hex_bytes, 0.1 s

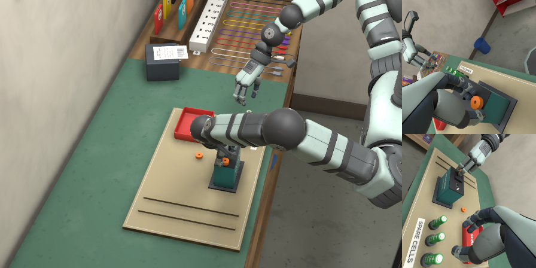R 164 1237 1558, 0 100 1, -75 1 -66, 34, tips 12 16 104, 20 63 105, 5 62 105, -8 34 55. L 91 1270 1329, 0 100 0, -52 0 -85, 28, tips 13 -19 105, 20 -60 106, 6 -60 106, -8 -34 55. Base. Camera 2236, 1 66 75, 100 -2 0

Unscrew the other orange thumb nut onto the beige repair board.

8008008008008008009298008008008008008008008008008008008008008008008017FBA91A65800800800800800800800800800800800800800800800
